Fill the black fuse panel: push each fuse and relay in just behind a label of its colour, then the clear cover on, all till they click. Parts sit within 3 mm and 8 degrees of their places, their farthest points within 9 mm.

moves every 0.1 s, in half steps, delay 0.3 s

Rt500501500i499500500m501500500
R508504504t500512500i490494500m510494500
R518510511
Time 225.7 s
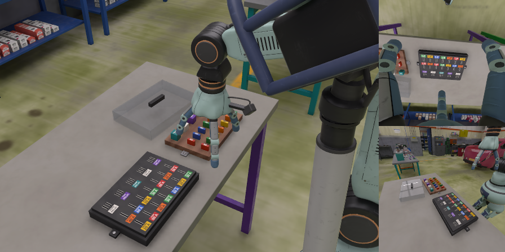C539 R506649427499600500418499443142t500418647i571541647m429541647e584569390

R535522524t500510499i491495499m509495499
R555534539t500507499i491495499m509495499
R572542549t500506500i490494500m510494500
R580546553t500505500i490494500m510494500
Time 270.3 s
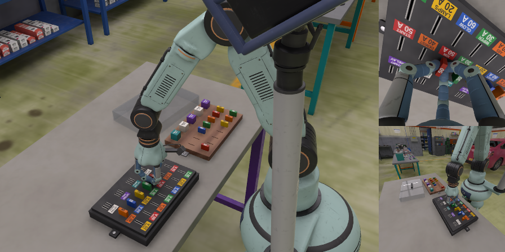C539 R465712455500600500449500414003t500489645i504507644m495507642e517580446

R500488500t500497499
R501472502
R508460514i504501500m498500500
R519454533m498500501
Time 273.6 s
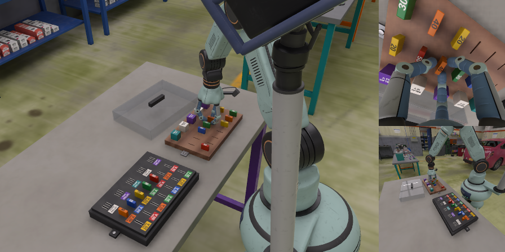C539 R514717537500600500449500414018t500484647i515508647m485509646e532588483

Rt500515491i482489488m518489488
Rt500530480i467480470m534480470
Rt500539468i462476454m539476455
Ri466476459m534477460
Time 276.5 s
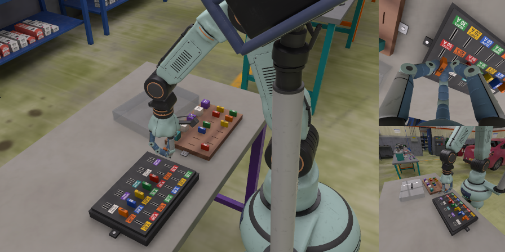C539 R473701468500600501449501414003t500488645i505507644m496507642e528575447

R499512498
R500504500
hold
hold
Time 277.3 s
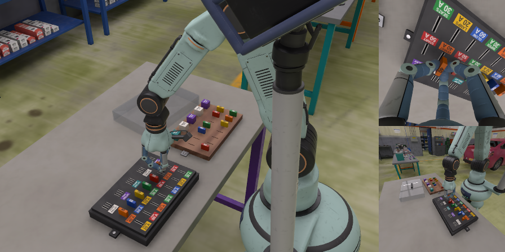C539 R470707463500600500449500414003t500488645i505507644m496507642e523577447

R500518500
R500520500
R500522500
R500524500
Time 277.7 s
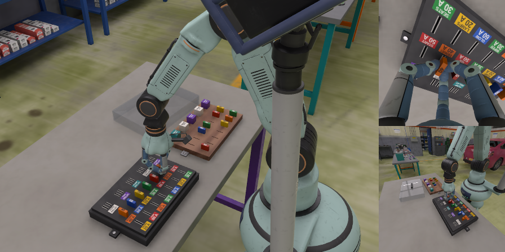C539 R470711463501600499449499414003t500489645i505507644m496507642e520579449

R500522500
hold
R500516500
hold
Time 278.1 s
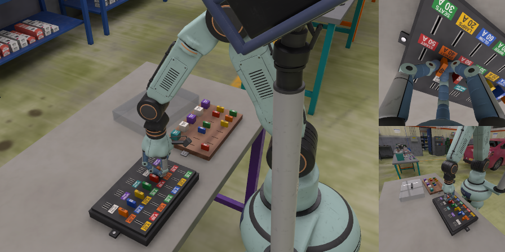C539 R470713463501600499449499414003t500489644i505507643m496507642e518580449

R500514500t500528480i471479470m528480472
R500508500t500510495i488492492m511492493
R500500500t500499500i501500500m499500500
R500498500t500497500i502501500m498502500
R500498500t500497500i503502500m497502500
R500486500
R501472502
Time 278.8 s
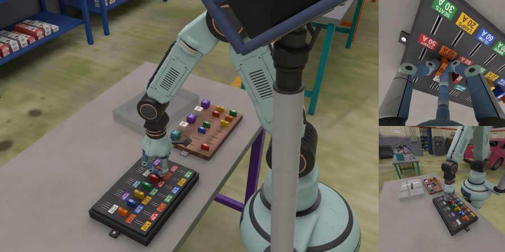C539 R470712463501600499449499414007t500487645i507508644m494508643e519580449

R514460512i502501500m499500500
R527454527t500499500i503501500m498500501
R551462547t500498500i504500501m496500502
R570478563t500497501i505500502m494500503
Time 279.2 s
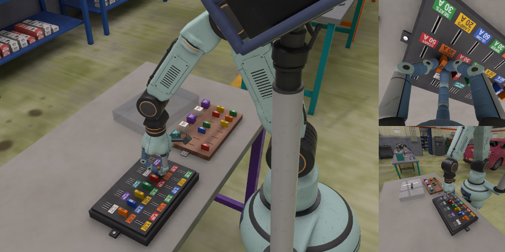C539 R470708464501600499449499414012t500484645i509510644m492510643e523577448

R578492570t500497501i505500502m494500502
R580498573503500500500m495500501
R580504573i503500501m497500501
R580510573m498500501
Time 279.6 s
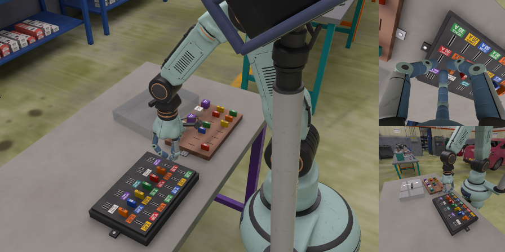C539 R483701475500600498449499414018t500482646i514510646m487510645e534573448

R571524567
R560540555t500499500
R536554533
R515560514
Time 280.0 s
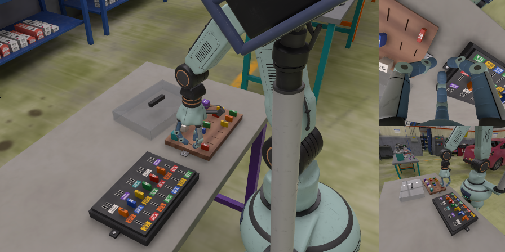C539 R500703491500600499449499414023t500481646i517510647m483510646e538573452

R502548503
R500530500
R500514500
hold
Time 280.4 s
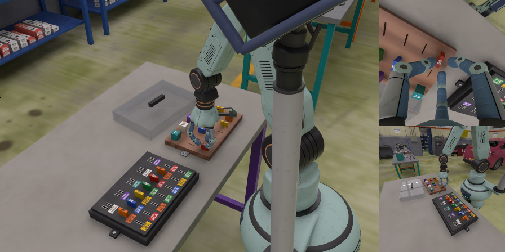C539 R507714497500600499449500414024t500480646i517510647m483510647e532577461

hold
hold
Rt500504500i496497500m504498500
hold
Rt500504501i495497500m505497500
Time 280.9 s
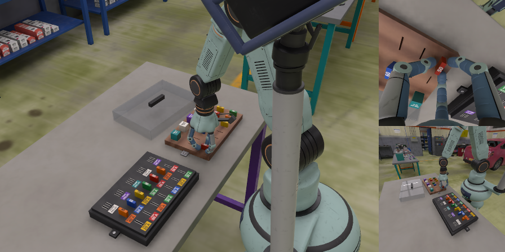C539 R507717497500600500449500414024t500480646i517510647m483510647e531578462

Rt500504501i495497500m505497500
Rt500505500i495497500m505497500
Rt500500499i499499499m505497499
Rm506496499
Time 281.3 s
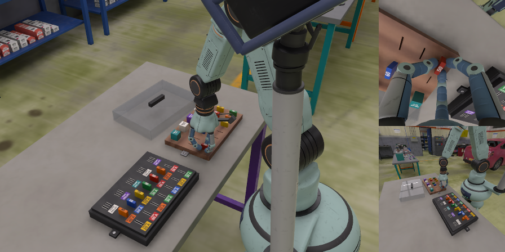C539 R507717497500600500449500414014t500484647i512507647m488507647e531578462

Rm506496499
hold
Rt500509496i490494495m510493493
Rt500524486i472484479m527483476
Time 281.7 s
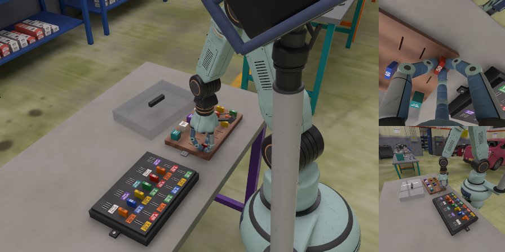C539 R506717497500600500449500414011t500483647i511507646m492506648e531578462

Rt500536474i462478460m537476455
Rt500538470i462477454m538475450
Rt500536472m538475451
Ri463477456
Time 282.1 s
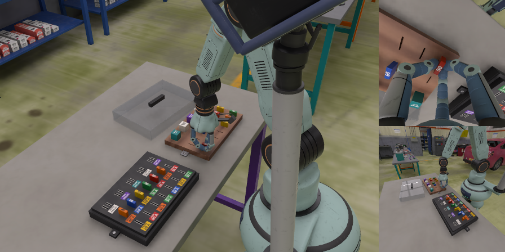C539 R507717497500600500449500414003t500486645i506505644m496505645e531578462

hold
hold
R500488500
R499470498
R494448495
